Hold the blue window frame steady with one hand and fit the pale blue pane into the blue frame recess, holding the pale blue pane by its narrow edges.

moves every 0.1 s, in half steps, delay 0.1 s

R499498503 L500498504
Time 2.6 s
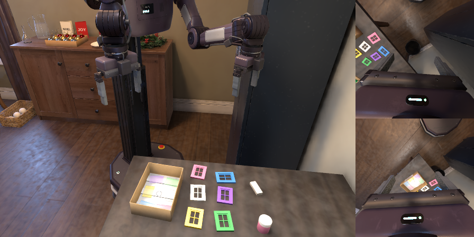C532 R457585417500600500571500570110e391488439 L560594449500600500571500570110e523566527

R500490500495500498500 L497500499496494500500
R499498503500500500460 L500498504500500500460
R499502507503500501460
R502500504501500502460 L502498504
R501498502500500500500
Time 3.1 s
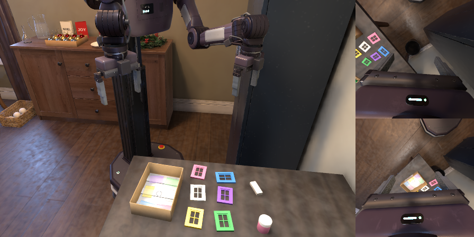C532 R457585417500600500571500570110e391488439 L560594449500600500571500570110e524566527

hold
R498498505500500500460
R498498505500500500460
R500498504500500500464
hold
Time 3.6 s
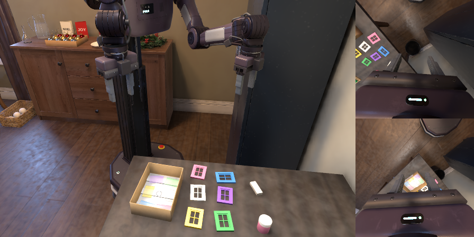C532 R457585417500600500571500570041e391488439 L560594449500600500571500570070e524566527

R501498502
L501500502497502499500
L501504493493508494500
L503510481486518486500
L503516466477536477500
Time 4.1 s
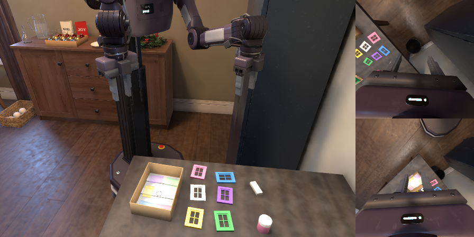C532 R457585417500600501571500570034e391488439 L561595446505600495576500565070e523568528

R499496503497500499500 L500522459475554471500
R500488500493500494500 L491526463483568475500
R498478496487498490500 L481526471493576479500
R498464486476496484500 L474522480502578484500
R499454481469494478500 L474518489504574488500
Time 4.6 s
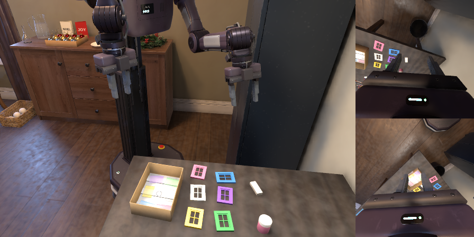C532 R457581415508599490570502572034e383492442 L557603436515596476599486507070e524571532

R499462487475494482500 L481512495503554492500
R499476492485496489500 L487506501502534495500
R499482492488500492500 L494504500503526497500
R504484494486498493500 L496506502503524497500
R509482496486494493500e492522506 L494504500500524496500
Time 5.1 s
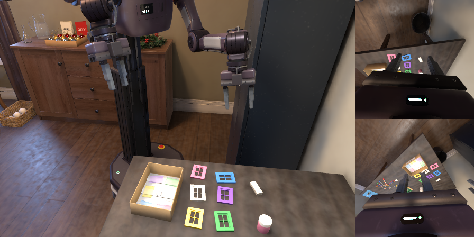C532 R458574411521594474568506573034e372512445 L554605435511596474593481470070e524571531

R503482497486496493500e481456523 L491504504500522496500
R495470487479496487500 L484506504502538495500
R496458476469494478500 L477508501502562490500
R503452466461492473500 L471510497501576487500
R509450459459490474500 L467508494499580487500
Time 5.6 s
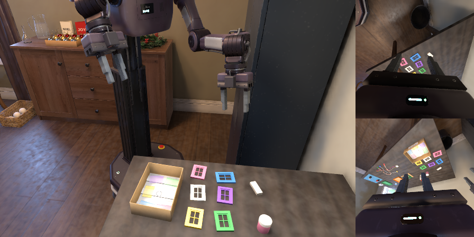C532 R459565406537581454565514575034e364493460 L549608434506596471567475430070e525570531

R515458448462488481500 L464506491497580488500
R522470439468486492500 L459504489494580490500
R528492436480486500500 L453504487492578490500
R530512442492488508500 L449502487488578492500
R529528449502490514500 L447500487482578492500
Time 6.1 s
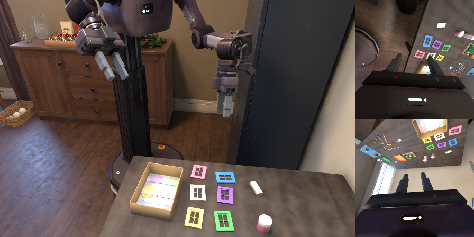C532 R465561389548566442556528578034e364496458 L536609430491593466497465406070e529565528

R527540456509490516500 L446500490477578492500
R523546462511492517500 L448500489475576491500
R519550464514494518500 L450498489472574490500
R517556469519494520500 L461498490467572488500
R519558473522492521500 L475498491463568483500e512508512
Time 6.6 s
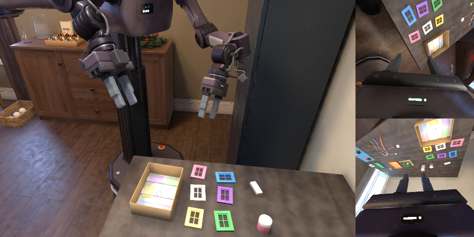C532 R471574377539580455545525585034e377527441 L523610426471585456434449444070e533565530

R523556477522492521500e598572455 L498494484456558473500
R522554480524492520500e596534460 L520490474450548463500
R518546482521494519500e587508466 L538484460446534453500
R514542486518496516500e577496472 L552480448443522448500
R507530491514498512500e561494479 L558476441447510446500
